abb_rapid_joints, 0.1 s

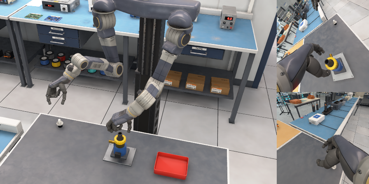R joints -61 12 69 115 -24 -71 63, 503 -266 244, 52 24 -82, 42 -91 0, 31, tips 15 15 124, 15 78 126, 6 44 74, -10 40 66, -22 39 60. L joints -26 29 34 87 21 -101 -70, 486 84 182, 0 0 -100, -34 94 0, 66, tips 15 -6 124, 24 -87 125, 6 -88 125, -10 -40 66, -21 -39 59. Torso joints 797. Base. Camera 1399 536 1167, -75 -30 -60, -40 92 4
T_ROB_R: MoveAbsJ [-60.7,11.8,68.5,115.5,-24.1,-71.4,62.7], vmax, fine, tool0;
T_ROB_R: g_MoveTo 30.7;
T_ROB_R: Set_thumb [15.4,15.0,123.9];
T_ROB_R: Set_index [15.2,77.9,125.7];
T_ROB_R: Set_middle [6.0,43.5,74.5];
T_ROB_R: Set_ring [-9.9,40.3,66.3];
T_ROB_R: Set_little [-21.6,39.2,59.7];
T_ROB_L: MoveAbsJ [-26.4,28.5,33.8,87.3,20.6,-100.8,-70.0], vmax, fine, tool0;
T_ROB_L: g_MoveTo 66.5;
T_ROB_L: Set_thumb [15.1,-6.1,124.4];
T_ROB_L: Set_index [23.8,-87.5,125.4];
T_ROB_L: Set_middle [6.1,-87.7,125.3];
T_ROB_L: Set_ring [-9.7,-40.1,66.4];
T_ROB_L: Set_little [-21.4,-38.7,59.3];
Set_torso [796.9];
Set_base [0.0,0.0,0.0];

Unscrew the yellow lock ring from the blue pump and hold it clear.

T_ROB_R: MoveAbsJ [-60.7,12.0,68.6,115.5,-24.2,-71.4,62.5], vmax, fine, tool0;
T_ROB_R: g_MoveTo 31.0;
T_ROB_R: Set_thumb [15.3,14.4,124.4];
T_ROB_R: Set_index [15.1,78.1,125.7];
T_ROB_R: Set_middle [6.0,43.3,74.7];
T_ROB_R: Set_ring [-10.7,40.3,66.3];
T_ROB_R: Set_little [-21.4,38.7,59.2];
T_ROB_L: MoveAbsJ [-25.7,28.8,33.6,85.8,21.4,-101.3,-72.0], vmax, fine, tool0;
T_ROB_L: g_MoveTo 66.9;
T_ROB_L: Set_thumb [15.2,-5.8,124.4];
T_ROB_L: Set_index [23.8,-87.7,125.4];
T_ROB_L: Set_middle [5.9,-87.8,125.3];
T_ROB_L: Set_ring [-9.8,-40.6,65.9];
T_ROB_L: Set_little [-21.3,-38.7,59.3];
